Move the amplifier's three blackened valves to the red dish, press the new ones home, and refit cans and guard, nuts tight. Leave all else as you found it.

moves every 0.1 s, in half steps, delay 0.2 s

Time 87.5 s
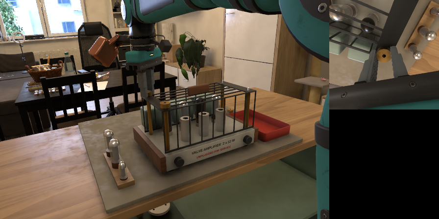C520 R488550417500600501467501405024

R499498496500358500500
R500498496500358500500
R501498496500360500500
R501498498500360500500
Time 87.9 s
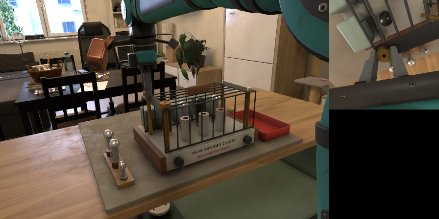C520 R488550417500600500543501410024

R500498497500360500500
R500498497500360500500
R501498497500360500500
R499498498500384500500
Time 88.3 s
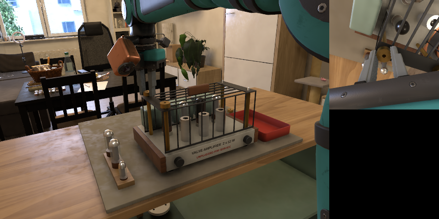C520 R488550417499600500594500466024

R500498498500424500500
hold
hold
hold
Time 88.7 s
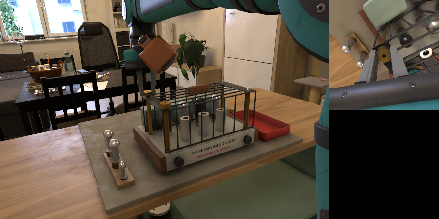C520 R488550417500600500599500516024

hold
R500498498500546500510
R500498498500592500500
R500498498500632500500
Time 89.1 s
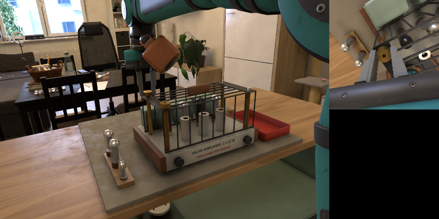C520 R488550417500600500599500514030

R500496496500646500500
R499496496500650500500
R500496496500652500500
R501496497500652500500
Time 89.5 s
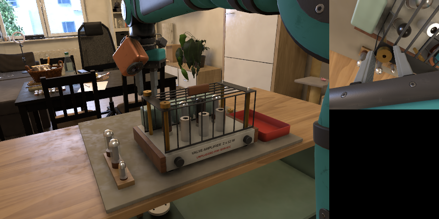C520 R488550417500600500582500443034

R500498497500652500500
R501498498502650501500
R501498498502650501500
R500496496502650500500
